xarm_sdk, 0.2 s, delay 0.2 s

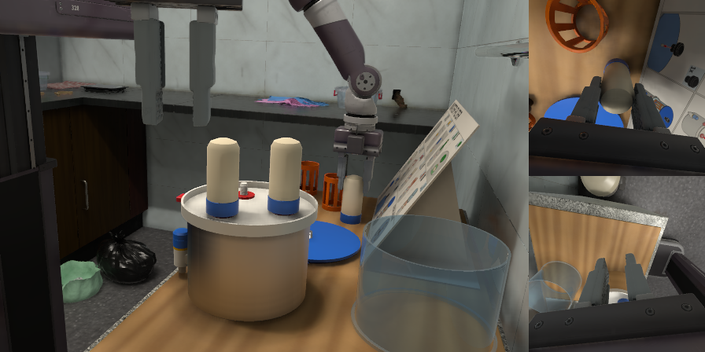R 470 -387 328, 0 -1 -100, -94 -33 0, 26. L 547 274 96, 0 1 -100, 100 -5 0, 43. Base. Camera 636 -704 375, -28 92 -27, 95 30 4
right.set_servo_cartesian([470.0, -387.5, 328.4, -179.9, -0.4, -70.5])
right.set_gripper_position(232)
left.set_servo_cartesian([547.0, 273.9, 95.7, -179.8, -0.3, 87.0])
left.set_gripper_position(386)
base.move(0.0, 0.0, 0.0)

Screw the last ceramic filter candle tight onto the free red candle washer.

right.set_servo_cartesian([470.0, -387.3, 328.5, -179.9, -0.4, -70.5])
left.set_servo_cartesian([546.9, 273.1, 104.6, -180.0, -0.3, 87.6])
left.set_gripper_position(341)
base.move(-0.1, -0.1, 0.0)
